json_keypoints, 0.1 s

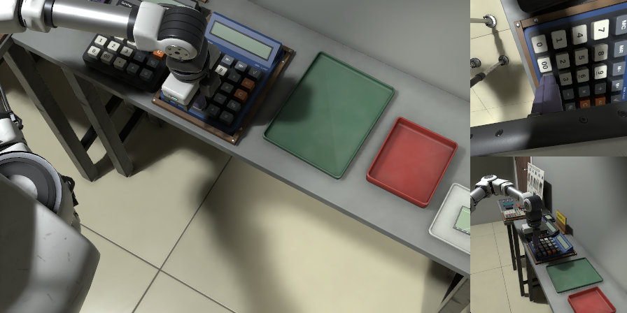R 591 0 45, 0 0 -100, 99 10 0, 0. Camera 162 -487 1278, 28 28 -92, 59 -81 -6
{"arm": {"points": [591.0, -0.2, 164.6, 581.0, -1.0, 44.6, 600.9, 1.0, 44.6]}}

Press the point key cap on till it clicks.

{"arm": {"points": [592.5, 0.5, 177.6, 561.3, -3.2, 58.0, 621.0, 3.0, 57.3]}}
